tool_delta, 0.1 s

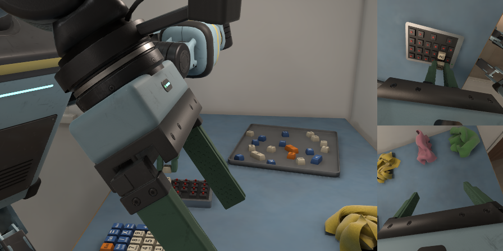R 26 153 261, 56 83 -9, -15 -1 -99, 110. L -41 310 768, -1 100 0, -99 -1 11, 18. Base. Camera 363, 0 28 96, 100 -1 0

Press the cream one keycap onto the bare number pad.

R500500500 L500500502500500501494 B500500500
